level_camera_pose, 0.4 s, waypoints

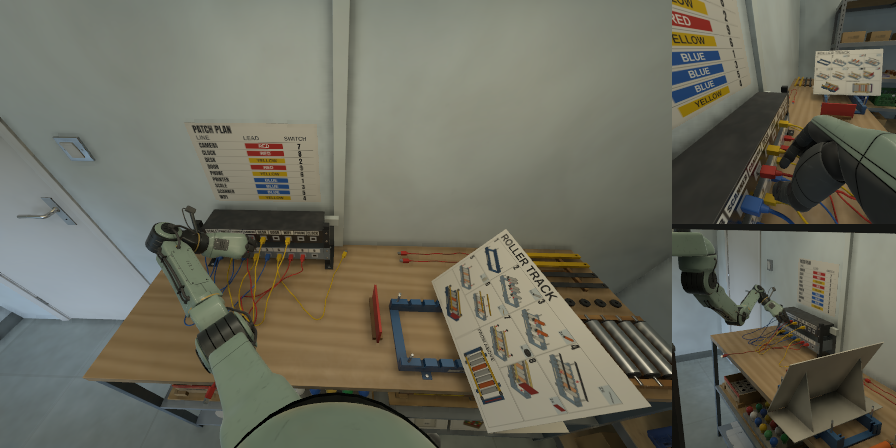R -323 617 586, 6 80 60, 99 0 -10, 11, tips 16 37 148, 20 80 151, 9 54 80, -14 49 73. Base. Head 0 41. Camera 782, 0 66 75, 100 0 0
R419654396506580560599500490011t500500500i500500500m500500500r500500500 B500500500 E500500

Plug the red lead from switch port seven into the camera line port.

R419654396506580559599500490008t503501500i500496499m499499508r500500506
